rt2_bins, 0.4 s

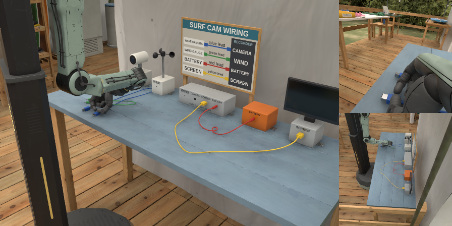R 183 191 812, -50 -10 -86, -39 91 13, 0, tips 23 45 127, 25 69 131, 8 53 87, -13 48 79. Base. Camera -219 -1259 1491, 43 80 -42, 88 -48 0

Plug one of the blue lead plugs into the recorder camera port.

0 128 128 125 77 106 131 248 128 126 129 128 128 128 128 128 128 128 128 128 128 128 128
